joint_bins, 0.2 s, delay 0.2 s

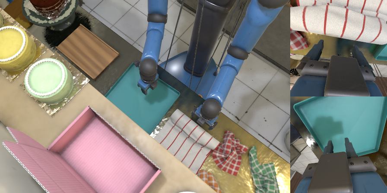R joints -24 2 110 -3 -109 -55, 422 -75 929, 7 -2 -100, 98 -20 7, 40. L joints 3 -3 106 0 -103 -13, 412 233 877, -1 0 -100, -17 -98 0, 94. Torso joints 766. Base. Camera 769 198 2078, -25 -22 -94, -53 85 -5

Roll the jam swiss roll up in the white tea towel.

128 128 128 128 128 128 109 128 128 125 128 131 128 255 128 128 128 128
